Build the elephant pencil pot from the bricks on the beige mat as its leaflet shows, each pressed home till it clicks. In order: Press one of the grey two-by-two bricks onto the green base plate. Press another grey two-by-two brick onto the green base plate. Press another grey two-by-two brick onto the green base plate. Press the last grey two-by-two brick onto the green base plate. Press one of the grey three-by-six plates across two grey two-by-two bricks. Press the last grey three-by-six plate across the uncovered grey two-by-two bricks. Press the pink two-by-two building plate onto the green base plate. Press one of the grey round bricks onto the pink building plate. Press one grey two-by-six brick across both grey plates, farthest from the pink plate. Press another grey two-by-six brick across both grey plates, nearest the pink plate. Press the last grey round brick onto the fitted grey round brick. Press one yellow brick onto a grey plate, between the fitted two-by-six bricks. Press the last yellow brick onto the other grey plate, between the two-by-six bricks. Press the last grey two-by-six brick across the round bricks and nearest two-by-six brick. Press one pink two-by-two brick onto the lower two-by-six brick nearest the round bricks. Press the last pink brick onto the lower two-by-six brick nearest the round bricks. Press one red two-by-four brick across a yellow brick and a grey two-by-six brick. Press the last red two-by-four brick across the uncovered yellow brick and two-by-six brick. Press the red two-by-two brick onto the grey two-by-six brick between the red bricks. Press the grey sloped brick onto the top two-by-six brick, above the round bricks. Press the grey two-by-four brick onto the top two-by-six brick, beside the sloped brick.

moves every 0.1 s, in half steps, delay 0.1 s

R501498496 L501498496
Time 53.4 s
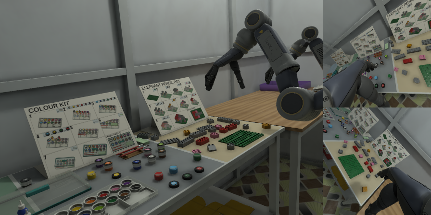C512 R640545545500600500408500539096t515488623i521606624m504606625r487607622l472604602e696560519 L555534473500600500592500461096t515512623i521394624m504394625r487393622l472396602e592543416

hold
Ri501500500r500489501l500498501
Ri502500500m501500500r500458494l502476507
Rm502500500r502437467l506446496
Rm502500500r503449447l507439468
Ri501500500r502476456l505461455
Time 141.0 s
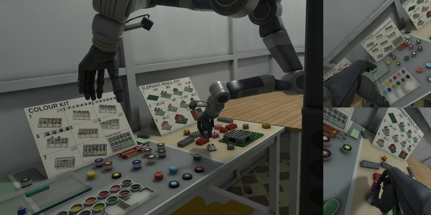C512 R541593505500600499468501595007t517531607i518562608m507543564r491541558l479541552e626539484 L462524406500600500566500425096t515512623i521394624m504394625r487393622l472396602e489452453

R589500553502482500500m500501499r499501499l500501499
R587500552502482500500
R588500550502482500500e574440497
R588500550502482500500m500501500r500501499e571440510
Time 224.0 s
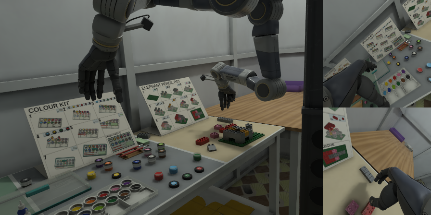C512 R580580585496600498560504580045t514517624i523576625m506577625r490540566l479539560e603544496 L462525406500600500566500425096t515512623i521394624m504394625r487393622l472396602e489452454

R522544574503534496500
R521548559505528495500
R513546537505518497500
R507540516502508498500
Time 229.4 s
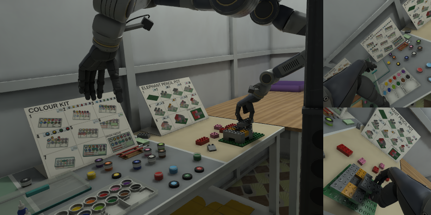C512 R592587534500600500436500577026t515527624i524567625m506568625r490543556l478542551e660503464 L462525406500600500566500425096t515512623i521394624m504394625r487393622l472396602e489452454

hold
hold
hold
Rt503526491
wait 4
R500504502500500502500
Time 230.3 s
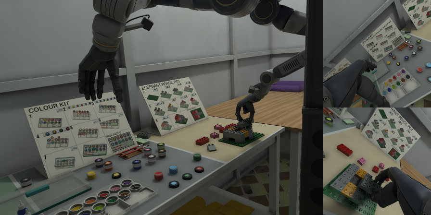C512 R593587533500600500436500577026t515527624i524567625m506568625r490543556l478542551e660503464 L462525406500600500566500425096t515512623i521394624m504394625r487393622l472396602e489452454

R500506502499502504500
R502506502
R502504500
R500504498
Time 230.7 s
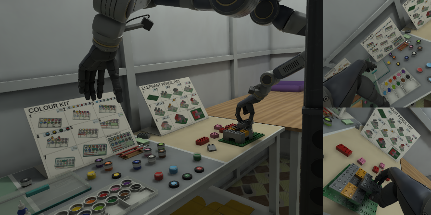C512 R593588534499600499436500577026t515527624i524567625m506568625r490543556l478542551e660504465 L462525406500600500566500425096t515512623i521394624m504394625r487393622l472396602e489452454

R500506498
R502510498
R502516498
R502520498t504528490i498487496
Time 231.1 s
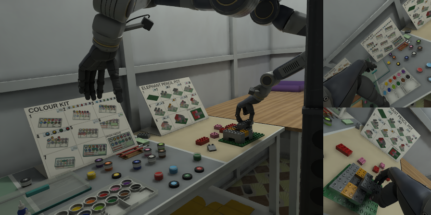C512 R592589534498600500436499577026t515526624i524567625m506567624r490543556l478542551e660504465 L462525406500600500566500425096t515512623i521394624m504394625r487393622l472396602e489452454

R502522498t504529489i498486496m499488496
Rt503532488i498485496m499486495
R502518498t504534486i499485495m500485494
Rt504535486i499484495
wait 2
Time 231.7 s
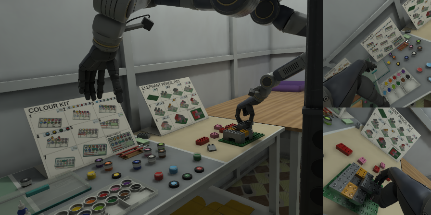C512 R592590534498600500437499577025t515526624i524566625m507567624r490543556l478542551e660505465 L463525406500600500566500425096t515512623i521394624m504394625r487393622l472396602e489452454

hold
R502510498t504533487i498485496
R502506498
R502504498
R502502498t502524492i498489497m499489497
